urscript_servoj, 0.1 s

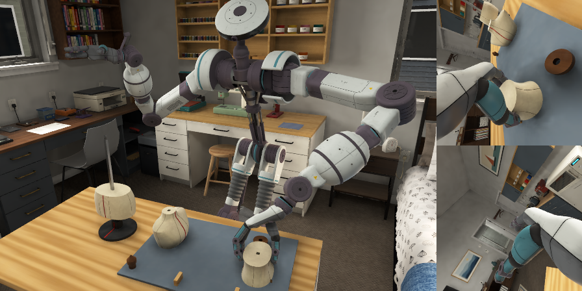R joints 32 52 27 137 -147 65 -60, 603 -449 674, 87 49 6, 49 -87 2, 119, tips 21 -14 152, 30 130 154, 6 130 155. L joints 101 78 -119 110 42 -13 -8, 626 422 66, 47 24 -85, -45 89 0, 80, tips 22 -9 154, 30 -107 155, 6 -111 155. Torso joints 513. Camera 1344 821 754, -74 -57 -35, -60 80 -2
servoj([0.5499, 0.9159, 0.4759, 2.3883, -2.5634, 1.1324, -1.0429]) # right
rq_move(0) # right
set_thumb([0.021, -0.014, 0.152]) # right
set_index([0.030, 0.130, 0.154]) # right
set_middle([0.006, 0.130, 0.155]) # right
servoj([1.7704, 1.3652, -2.0721, 1.9264, 0.7312, -0.2193, -0.1356]) # left
rq_move(84) # left
set_thumb([0.022, -0.009, 0.154]) # left
set_index([0.030, -0.107, 0.155]) # left
set_middle([0.006, -0.111, 0.155]) # left
set_torso([0.513])

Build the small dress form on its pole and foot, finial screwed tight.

servoj([0.5493, 0.9157, 0.4768, 2.3884, -2.5629, 1.1322, -1.0433]) # right
servoj([1.7923, 1.3703, -2.0849, 1.9341, 0.7560, -0.2252, -0.1565]) # left
rq_move(116) # left
set_thumb([0.022, -0.022, 0.153]) # left
set_index([0.029, -0.099, 0.155]) # left
set_middle([0.006, -0.105, 0.154]) # left
